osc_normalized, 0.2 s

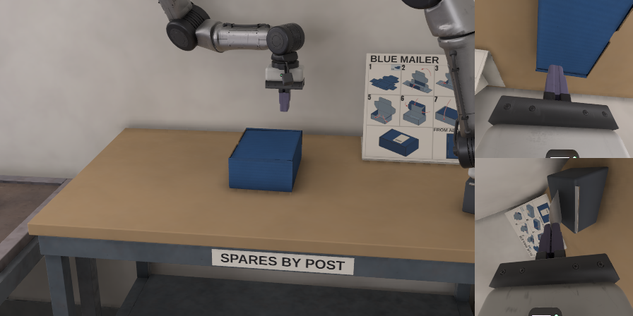R 193 -676 142, 88 6 -47, -47 -4 -88, 0. L 216 -131 168, 0 0 -100, -46 89 0, 0. Base. Camera -1071 -1014 622, 72 59 -36, 63 -78 -1

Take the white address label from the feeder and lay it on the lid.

[-0.014, 0.192, 0.130, 0.000, 0.000, 0.000, 1.00, 0.000, 0.000, 0.000, 0.000, 0.000, 0.000, 1.00, 0.000, 0.000, 0.000]
